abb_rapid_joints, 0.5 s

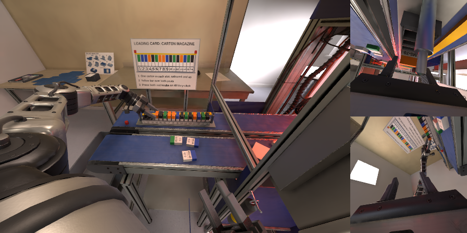R joints 17 45 -83 132 -103 -28 56, 253 44 1054, 47 84 26, -24 40 -88, 57. L joints 68 73 -90 55 151 -66 -98, 487 471 966, 42 -65 -64, 84 54 0, 56. Torso joints 487. Base. Head 36 38. Camera 110 51 1372, 64 46 -62, 59 -81 0
T_ROB_R: MoveAbsJ [17.4,44.8,-83.4,131.8,-103.4,-28.3,56.5], vmax, fine, tool0;
T_ROB_R: g_MoveTo 57.0;
T_ROB_L: MoveAbsJ [67.8,72.6,-89.5,55.4,151.1,-66.1,-97.6], vmax, fine, tool0;
T_ROB_L: g_MoveTo 56.0;
Set_torso [486.7];
Set_base [0.0,0.0,0.0];
Set_head [36.0,37.9];

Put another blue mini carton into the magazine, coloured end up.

T_ROB_L: MoveAbsJ [76.6,79.5,-89.1,82.5,128.8,-58.9,-72.3], vmax, fine, tool0;
Set_base [-0.2,0.0,0.0];
Set_head [35.9,37.9];
